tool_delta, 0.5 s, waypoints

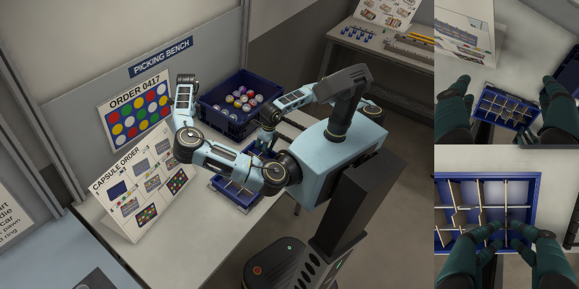R 216 1042 972, 1 100 1, 66 -2 75, 13, tips 19 -15 131, 19 14 131, -19 14 131, -19 -14 131. L -116 910 983, 0 100 0, 29 0 96, 112, tips 19 66 131, 19 -66 131, -19 -66 131, -19 66 131. Base. Camera 1160, 0 72 69, 100 0 0

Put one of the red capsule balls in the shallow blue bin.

R500500495500499500499t500501500i500500500m500500500r500500500 L500500500t500500500i500500500m500500500r500500500 B500500500
